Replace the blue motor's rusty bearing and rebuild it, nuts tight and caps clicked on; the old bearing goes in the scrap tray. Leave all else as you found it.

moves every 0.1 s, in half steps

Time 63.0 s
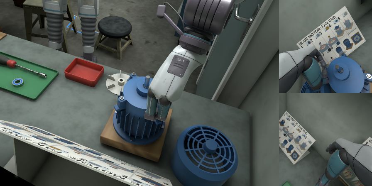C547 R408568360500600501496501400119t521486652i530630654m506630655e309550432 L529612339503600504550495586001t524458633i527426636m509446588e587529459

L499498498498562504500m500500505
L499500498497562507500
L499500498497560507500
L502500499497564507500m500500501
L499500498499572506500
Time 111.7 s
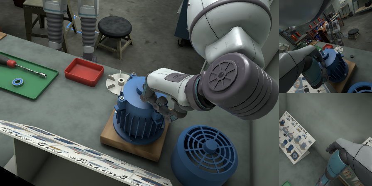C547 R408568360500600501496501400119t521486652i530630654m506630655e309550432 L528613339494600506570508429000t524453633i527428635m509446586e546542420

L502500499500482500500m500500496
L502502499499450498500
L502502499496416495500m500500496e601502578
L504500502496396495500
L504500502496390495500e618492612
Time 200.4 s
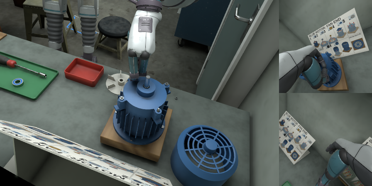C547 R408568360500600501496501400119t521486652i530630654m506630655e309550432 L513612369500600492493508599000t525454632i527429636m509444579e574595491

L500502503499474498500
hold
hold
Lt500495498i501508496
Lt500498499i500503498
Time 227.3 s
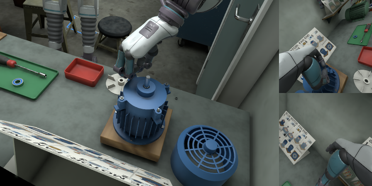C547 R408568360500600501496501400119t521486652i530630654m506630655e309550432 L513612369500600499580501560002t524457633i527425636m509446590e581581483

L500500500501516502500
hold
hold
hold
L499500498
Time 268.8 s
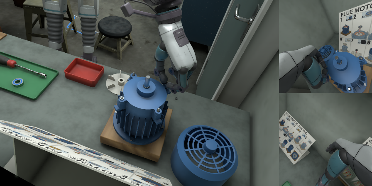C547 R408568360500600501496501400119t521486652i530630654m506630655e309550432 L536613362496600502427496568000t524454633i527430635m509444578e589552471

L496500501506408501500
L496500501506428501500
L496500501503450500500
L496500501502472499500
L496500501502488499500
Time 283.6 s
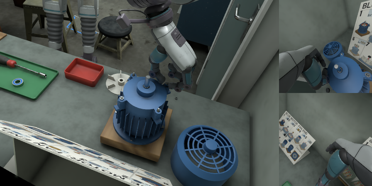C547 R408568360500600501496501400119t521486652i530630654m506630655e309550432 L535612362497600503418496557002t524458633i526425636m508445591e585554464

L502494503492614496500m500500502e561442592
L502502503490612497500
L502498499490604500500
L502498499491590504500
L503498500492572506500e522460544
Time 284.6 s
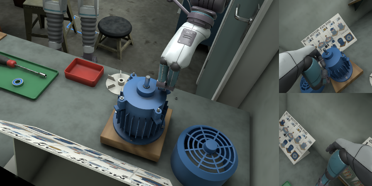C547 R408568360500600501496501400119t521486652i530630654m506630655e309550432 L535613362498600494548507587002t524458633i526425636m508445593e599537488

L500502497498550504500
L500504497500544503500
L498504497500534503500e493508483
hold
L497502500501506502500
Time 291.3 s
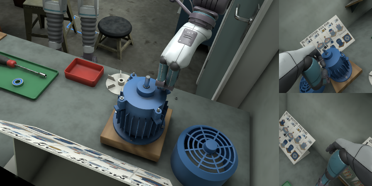C547 R408568360500600501496501400119t521486652i530630654m506630655e309550432 L535612362497600493552507585002t524458633i527425635m508446593e599537487

L500506497500544503500
L499506498500534503500
L499502498500518503500
hold
Li500500501
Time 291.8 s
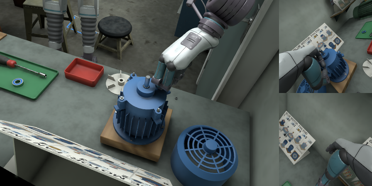C547 R408568360500600501496501400119t521486652i530630654m506630655e309550432 L536613361494600493571509569002t524458633i527426635m508446593e597539484

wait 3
Li500499500
hold
L497502500502500499500i500498500
hold
hold
L498502501t500497500i500502501
Lt500495500i500504501
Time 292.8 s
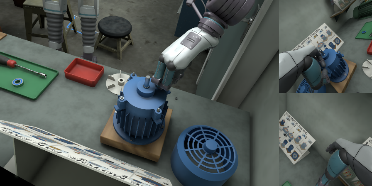C547 R408568360500600501496501400119t521486652i530630654m506630655e309550432 L536613361494600494571509570000t524457633i527427636m508446593e597539484

Lt500495500
Lt500496500i501505500
L500500500500494500500t500500499i500502499
L500500500500484500500t501497497i501505497m500500498
L501502502502468499500t501493496i501507495m500501496
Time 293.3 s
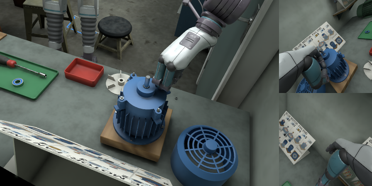C547 R408568360500600501496501400119t521486652i530630654m506630655e309550432 L535613361494600494565508575000t524455633i527430636m509446592e598539485

L501500502503456498500t502492496i502508496
L501500502502450499500m500500496
L501500502500446497500m500500496
L500500503503444498500m500500496
L500500503503444498500m500500496
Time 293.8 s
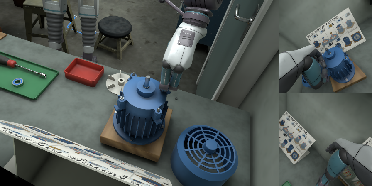C547 R408568360500600501496501400119t521486652i530630654m506630655e309550432 L536613362498600496522505597000t524455633i528430636m509446585e598537487

L500500503503442498500
L500500503503438498500m500500496
L501500502504426499500
L501500502507410500500m500499497e475532444
L498500501508398501500
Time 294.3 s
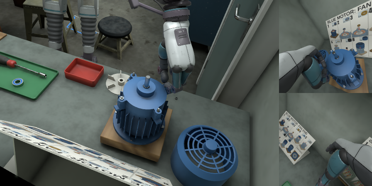C547 R408568360500600501496501400119t521486652i530630654m506630655e309550432 L536613362499600500454499589000t525454633i528430636m509445580e595543480

L498500501508388501500
L498500501507392503500i501508495m500499498e447548413
L497500502507406503500
L497498502506428501500
L497498502503448500500
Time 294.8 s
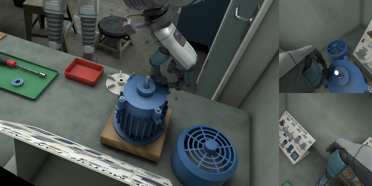C547 R408568360500600501496501400119t521486652i530630654m506630655e309550432 L535613362493600501403493525000t524454633i528429636m509444578e583554461

L497498502502468499500
hold
hold
Lt501494497
Lt500497499i500504498
Lt500501500i500500501
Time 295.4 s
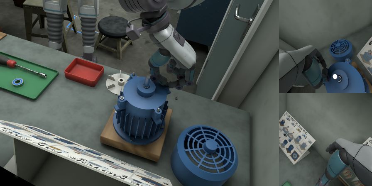C547 R408568360500600501496501400119t521486652i530630654m506630655e309550432 L535613362493600501401493515000t525454633i528429636m509444578e580556458

Li500499500
hold
Lt500502500i500499499
L500502500t500502500i500499499
Lt500502500i500498499
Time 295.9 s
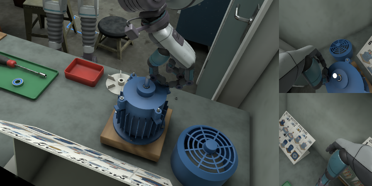C547 R408568360500600501496501400119t521486652i530630654m506630655e309550432 L535613362493600501401493515000t524456633i528427636m509444578e580556458

Li500498500
L500500500500504500500i500498500m500500502
L500500500500510500500i499499500m500501507
L502496499499536498500i499500500m500502509
L502492499498572497500m500502509e542462548
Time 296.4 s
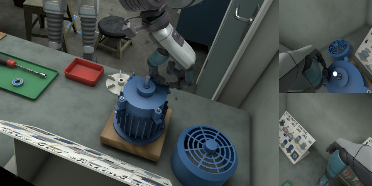C547 R408568360500600501496501400119t521486652i530630654m506630655e309550432 L535613362494600502404494528001t524457633i527425636m509446584e582555460

L501492502496600495500m500500507e555448573
L502496503494612495500m500499505e560446590
L502498503490612497500m500499503
L502502503490606500500t500501501m500500502
L503498500490596503500
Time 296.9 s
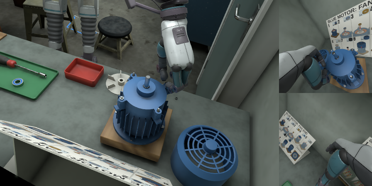C547 R408568360500600501496501400119t521486652i530630654m506630655e309551432 L536612362502600500469501595001t524457633i527425636m509446592e595543480

L502498499492580503500
L500500500494564505500e515466531
L500500500495558506500
L503498498496558505500
L503502500498556504500
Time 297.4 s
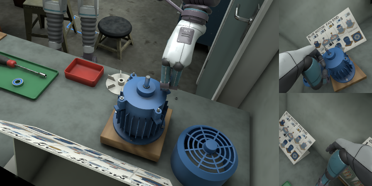C547 R408568360500600501496501400119t521486652i530630654m506630655e309550432 L535612362499600495532505595002t524458634i527425636m509446593e599536487

L502502499496552505500
L500504497498550504500
L500504497498546504500
L499504498500538503500
L499504498500522503500
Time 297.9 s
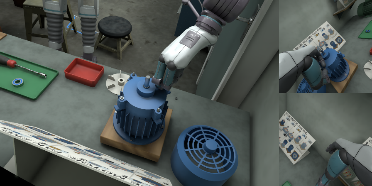C547 R408568360500600501496501400119t521486652i530630654m506630655e309550432 L536613362495600493569508572002t524458634i527426636m509446593e598538485

L497502500501508502500
hold
L497500500
Lt500498500i500502500
Lt500495500i501505500
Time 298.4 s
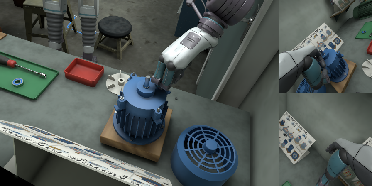C547 R408568360500600501496501400119t521486652i530630654m506630655e309550432 L536613362494600494571508570000t524457634i527427635m509446593e597538484

hold
Lt500495500i501505500
Lt500499499i500501499
Lt500497498i500503498m500500498
Lm500500496
Lt501496498i501505498
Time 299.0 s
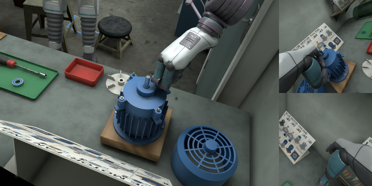C547 R408568360500600501496501400119t521486652i530630654m506630655e309550432 L535613362494600494571508569000t524454634i527430636m509446591e597538484

L500500500500498500500t501495498m500500496
L500500500500492500500i501506497m500500496
L501500502500486500500t501494497m500500496
L501500502502470499500i501507497m500500496
L501500502503456498500t500493497m500500496
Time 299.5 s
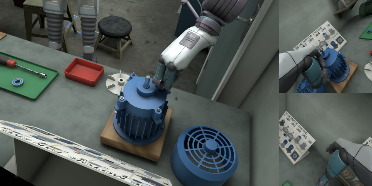C547 R408568360500600501496501400119t521486652i530630654m506630655e309550432 L535613361495600494562508578000t525454634i527430636m509446585e598537485

L501500502502448499500t500493496i501508496m500500496
L501500502502446499500t500492496m500499497
L501500502502446499500i502509495m500499498
L501500502503444498500
L501500502503442498500
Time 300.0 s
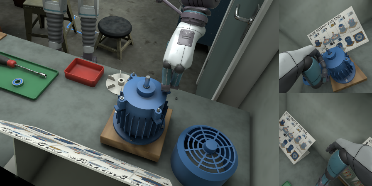C547 R408568360500600501496501400119t521486652i530630654m506630655e309550432 L535613362498600496517505598000t524454634i527430636m509445580e598537487

L501500502503438498500t501492495m500499499
L500500503506426498500
L500500503507410500500
L498500501508398501500e463540425
L497498502508388504500
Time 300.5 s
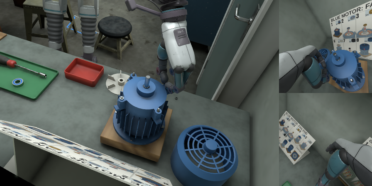C547 R408568360500600501496501400119t521486652i530630654m506630655e309550432 L536613362498600500445499584000t525454634i528430635m509444579e593545475

L497498502508392504500
L497498502507406503500
L495498504506428501500e457528440
L494498502504448499500
L494498502503470500500
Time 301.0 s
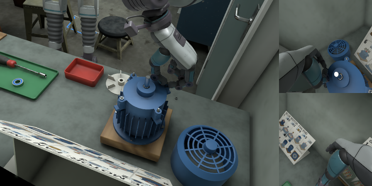C547 R408568360500600501496501400119t521486652i530630654m506630655e309550432 L536613362493600501402493521000t525454634i528430635m509444579e582554459

L496498501502488499500
hold
hold
Li501508496m500500499
Lt500496498i500504498
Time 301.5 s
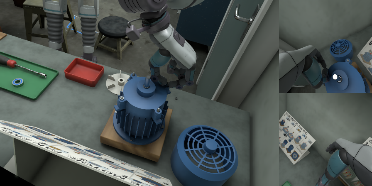C547 R408568360500600501496501400119t521486652i530630654m506630655e309550432 L536613362494600501401494515000t525454634i528430635m509444579e581555457

Lt500501500i501500500m500500501
Li500499500m500500501
hold
Lt500502500i500499499
Lt500503500i500499499
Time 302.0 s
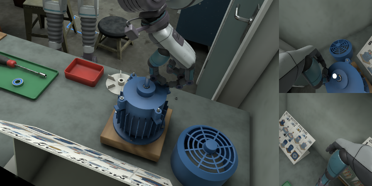C547 R408568360500600501496501400119t521486652i530630654m506630655e309550432 L535613362494600501401493515000t525455634i527428636m509444580e580555457

Lt500503500i500498499
Li500498500
L500500500500504500500m500501504
L500500500500510500500m500501507
L501496502499536498500t499500500i499500500m500500507
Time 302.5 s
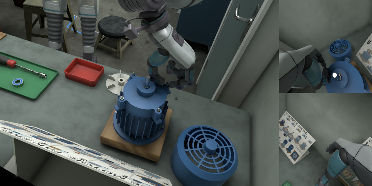C547 R408568360500600501496501400119t521486652i530630654m506630655e309550432 L535613362494600502402494519002t525458634i527426635m509445583e581555458

L503492500498572497500m500500507
L503492500495600496500m500501506e555452573
L502496503494614495500m500500503e560444590
L502498503490612497500m500500502
L501498502490606500500m500500502
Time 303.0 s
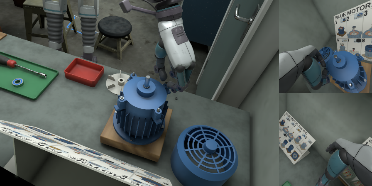C547 R408568360500600500496500400119t521486652i530630654m506630655e309550432 L536612362501600501452500588002t524458634i527426635m509445591e593544476

L501500502491596501500
L503500500492578503500
L503500498495564506500e515468531
L502500499495558506500
L502498499494556505500
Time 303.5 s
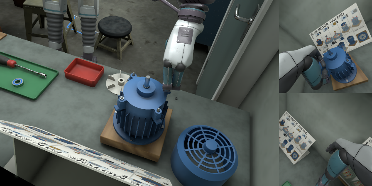C547 R408568360500600501496501400119t521486652i530630654m506630655e309550432 L535612362500600495522505598002t524458634i527426635m509445593e599536487

L503502500496556505500
L503502498498554504500
L500504497498550504500
L499504498498546504500
L499504498500538503500
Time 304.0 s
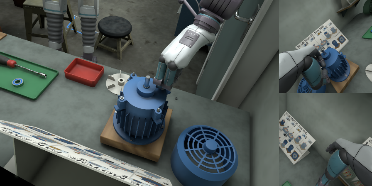C547 R408568360500600501496501400119t521486652i530630654m506630655e309550432 L536613362496600493564508576002t524458634i527426635m509445593e598537486

L499502498500522503500
hold
hold
hold
Lt500498500i500501501
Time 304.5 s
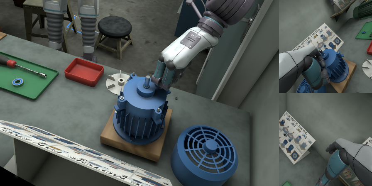C547 R408568360500600501496501400119t521486652i530630654m506630655e309550432 L536613362494600494571509570002t524458634i527426635m509445593e598538484

Lt500495500i500504501
Li500505500
Lt500495500i501506500
Lt500500499i500501499
Lt501497498i501504498m500500499
Lt501497497i501504497m500500496
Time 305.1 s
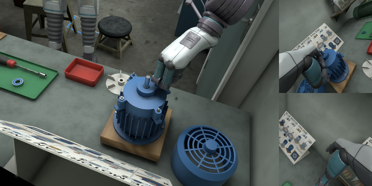C547 R408568360500600501496501400119t521486652i530630654m506630655e309550432 L535613362494600494571509570000t524455634i527430636m509445593e597538484

Lt501495498i501505498
Li501505497m500500496
L501500502502494499500t500496498i500504498m500500496
L501500502502484499500m500500496
L501500502502470499500i501505498m500500496
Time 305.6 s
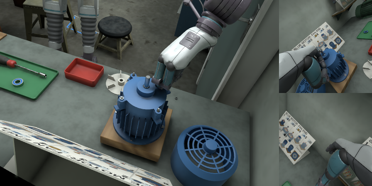C547 R408568360500600501496501400119t521486652i530630654m506630655e309550432 L535613362495600494567508574000t524454634i527430636m509445586e598537485

L503500500502456499500m500500496
L501500502502450499500t501495498m500500496
L501500502502450499500t501494497i501506497m500500496
L501500502502446499500i501507497m500499497
L501500502503444498500t501493496i501508496
